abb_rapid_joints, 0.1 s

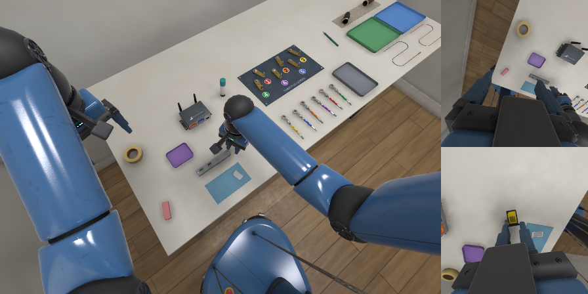R joints 11 0 91 0 -90 71, 427 -281 861, 1 1 -100, -99 -13 -1, 23. L joints -24 40 75 0 -114 24, 594 -18 1100, 0 0 -100, 0 -100 0, 94. Torso joints 818. Base. Camera 274 -39 1491, 28 -31 -91, -77 -64 -1
T_ROB_R: MoveAbsJ [10.9,-0.4,90.8,0.4,-90.2,71.4], vmax, fine, tool0;
T_ROB_R: g_MoveTo 23.2;
T_ROB_L: MoveAbsJ [-24.4,39.7,74.7,0.0,-114.4,24.4], vmax, fine, tool0;
T_ROB_L: g_MoveTo 94.0;
Set_torso [817.9];
Set_base [0.0,0.0,0.0];

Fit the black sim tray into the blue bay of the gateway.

T_ROB_R: MoveAbsJ [10.5,1.0,89.2,0.1,-89.6,66.4], vmax, fine, tool0;
T_ROB_R: g_MoveTo 19.4;
Set_base [-0.1,0.0,0.0];
